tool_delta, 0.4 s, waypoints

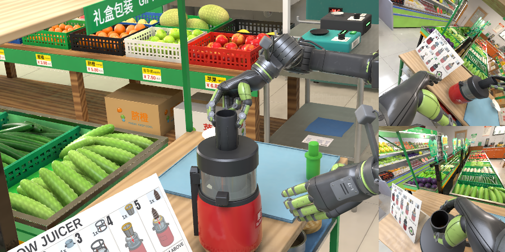R 54 561 1313, -26 76 -60, -92 1 40, 43, tips 12 18 124, 25 75 126, 8 77 126, -10 43 56, -22 42 51. L 202 559 991, -8 45 89, 91 -32 24, 96, tips 15 12 123, 21 -106 124, 4 -106 125, -13 -107 122, -28 -104 102. Base. Camera 905, -2 40 92, 100 6 0

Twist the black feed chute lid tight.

R499501498498500501496t500499500i500501500m499501500r500499500l500500500 L500500500500500500500t500500500i500500500m500500500 B500500500
